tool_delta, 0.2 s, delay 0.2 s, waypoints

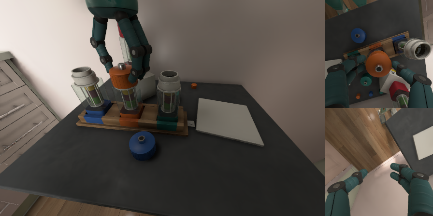R 455 13 76, -2 100 3, -76 -4 65, 51, tips 0 -35 145, 12 34 147, -12 34 146. L -87 87 231, -6 100 -5, -88 -3 48, 58, tips 0 38 145, 12 -37 147, -12 -38 147. Base. Head 20 40. Camera 243, 0 64 77, 100 0 0

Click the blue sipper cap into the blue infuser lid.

R500500500500500500501t500500500i500501500m500500500 L500500500500500500507t500505500i500497500m500498500 B500500500
